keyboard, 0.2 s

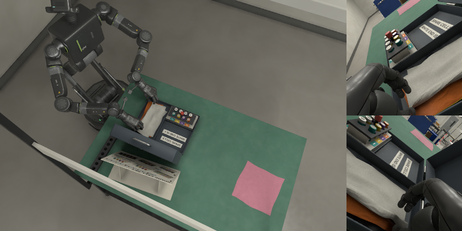R -255 1708 771, 15 99 -4, 90 -16 -41, 30, tips 15 24 124, 24 69 126, 6 69 125, -10 41 66, -22 39 59. L -167 1709 962, 11 99 -13, -90 15 42, 24, tips 15 -27 125, 24 -66 125, 6 -66 125, -10 -40 66, -22 -39 59. Base. Camera 2564, -1 90 45, 100 1 0

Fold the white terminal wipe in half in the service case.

R> a3 r5 w2 L> a3 r5 w2
